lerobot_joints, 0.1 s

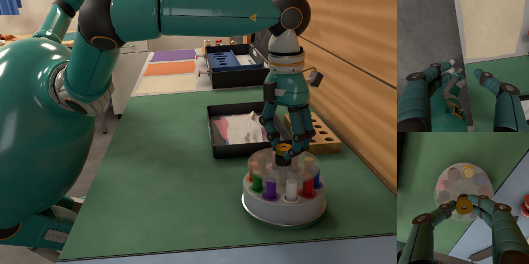R joints 70 136 -65 73 131 -84 55, 298 -701 126, 0 0 -100, -4 -100 0, 20, tips 0 -19 145, 12 16 146, -12 20 146. L joints 145 85 -70 108 -58 113 17, 426 245 232, 1 0 -100, 71 -71 0, 42, tips 0 30 146, 12 -29 147, -12 -29 146. Torso joints 297. Base. Camera -164 -1115 433, 51 76 -40, 81 -58 -7
{"right_j1.pos": 69.7, "right_j2.pos": 136.1, "right_j3.pos": -65.4, "right_j4.pos": 72.9, "right_j5.pos": 131.3, "right_j6.pos": -84.4, "right_j7.pos": 55.0, "right_grip.pos": 16, "right_thumb_x.pos": 0.0, "right_thumb_y.pos": -18.9, "right_thumb_z.pos": 144.6, "right_index_x.pos": 11.5, "right_index_y.pos": 16.5, "right_index_z.pos": 145.9, "right_middle_x.pos": -11.5, "right_middle_y.pos": 20.0, "right_middle_z.pos": 145.8, "left_j1.pos": 144.9, "left_j2.pos": 85.2, "left_j3.pos": -70.3, "left_j4.pos": 107.8, "left_j5.pos": -57.9, "left_j6.pos": 112.6, "left_j7.pos": 17.3, "left_grip.pos": 33, "left_thumb_x.pos": 0.0, "left_thumb_y.pos": 30.0, "left_thumb_z.pos": 145.5, "left_index_x.pos": 11.5, "left_index_y.pos": -29.0, "left_index_z.pos": 146.7, "left_middle_x.pos": -11.5, "left_middle_y.pos": -29.0, "left_middle_z.pos": 146.5, "t1.pos": 296.8, "forward.pos": 0.0, "left.pos": 0.0, "turn_left.pos": 0.0}

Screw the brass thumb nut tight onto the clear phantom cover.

{"right_j1.pos": 69.2, "right_j2.pos": 135.9, "right_j3.pos": -65.8, "right_j4.pos": 72.3, "right_j5.pos": 132.0, "right_j6.pos": -84.4, "right_j7.pos": 58.0, "right_grip.pos": 4, "right_thumb_x.pos": 0.0, "right_thumb_y.pos": 8.3, "right_thumb_z.pos": 130.6, "right_index_x.pos": 11.5, "right_index_y.pos": -3.4, "right_index_z.pos": 137.9, "right_middle_x.pos": -11.5, "right_middle_y.pos": -3.4, "right_middle_z.pos": 135.9, "left_j1.pos": 145.0, "left_j2.pos": 85.1, "left_j3.pos": -70.3, "left_j4.pos": 107.8, "left_j5.pos": -57.8, "left_j6.pos": 112.6, "left_j7.pos": 17.5, "left_grip.pos": 33, "left_thumb_x.pos": 0.0, "left_thumb_y.pos": 30.2, "left_thumb_z.pos": 145.5, "left_index_x.pos": 11.5, "left_index_y.pos": -29.3, "left_index_z.pos": 146.7, "left_middle_x.pos": -11.5, "left_middle_y.pos": -29.0, "left_middle_z.pos": 146.4, "t1.pos": 296.8, "forward.pos": 0.0, "left.pos": 0.0, "turn_left.pos": 0.0}
